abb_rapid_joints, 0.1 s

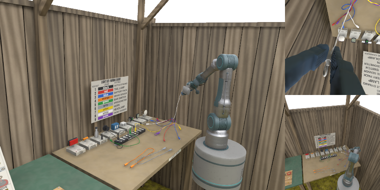R joints 51 -6 127 56 24 -74, 418 -338 1195, 68 -30 -67, 38 92 -2, 10. Torso joints 188. Base. Camera -196 1503 1619, 48 -85 -23, -87 -50 5
MoveAbsJ [50.5,-5.5,126.7,56.2,24.1,-73.8], vmax, fine, tool0;
g_MoveTo 9.7;
Set_torso [188.3];
Set_base [0.0,0.0,0.0];

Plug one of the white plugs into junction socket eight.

MoveAbsJ [50.7,-10.3,120.8,46.3,25.2,-59.2], vmax, fine, tool0;
g_MoveTo 5.6;
Set_base [-0.1,0.0,0.0];
